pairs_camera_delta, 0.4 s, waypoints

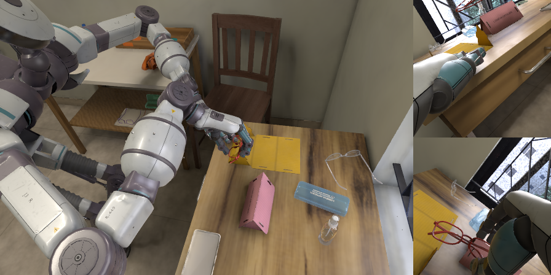R 89 37 858, 31 75 59, 92 -8 -38, 36, tips 22 29 153, 30 85 155, 6 86 155. L 14 7 1164, 16 87 46, -72 -21 66, 35, tips 73 -128 91, 37 -177 119, 6 -190 126. Base. Camera 1548, -10 -69 -71

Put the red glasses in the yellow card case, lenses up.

R: position x=+33 y=-52 z=+62 rotation rx=+0.4 ry=+0.3 rz=-0.2 grip=-15 thumb thumb_x=+1 thumb_y=+5 thumb_z=-1 index index_x=+0 index_y=-4 index_z=-1 middle middle_x=+0 middle_y=-2 middle_z=-1 | L: position x=-1 y=+6 z=+8 rotation rx=+1.5 ry=-2.8 rz=+1.7 grip=-15 thumb thumb_x=+0 thumb_y=+0 thumb_z=+0 index index_x=+0 index_y=+1 index_z=+0 middle middle_x=-5 middle_y=+18 middle_z=+16
